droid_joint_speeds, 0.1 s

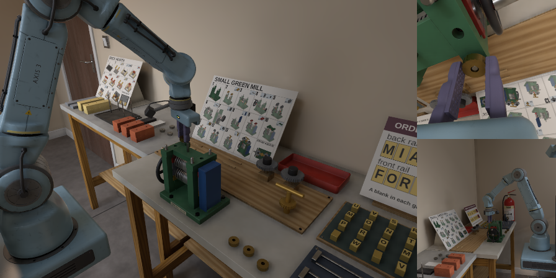R joints 10 16 -2 114 -13 58 -17, 472 -77 1034, 0 2 -100, 19 98 2, 25. Torso joints 517. Base. Camera 0 -670 1369, 64 64 -42, 71 -71 -1

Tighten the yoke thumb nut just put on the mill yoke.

[-0.31, 0.07, -0.41, -0.06, 0.14, 0.04, 1.85, 0.79, 0.000, 0.000, 0.000, 0.00]
